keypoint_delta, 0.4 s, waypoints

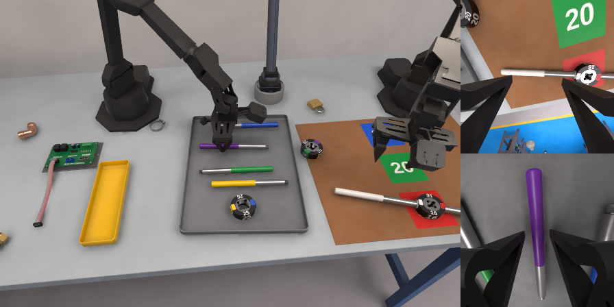R -32 627 593, -1 100 -1, 4 2 100, 33. L 355 523 434, -5 100 1, 96 6 -26, 66. Camera 647, -2 75 67, 100 2 0

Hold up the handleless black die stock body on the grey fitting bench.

R500501500500501516499500485
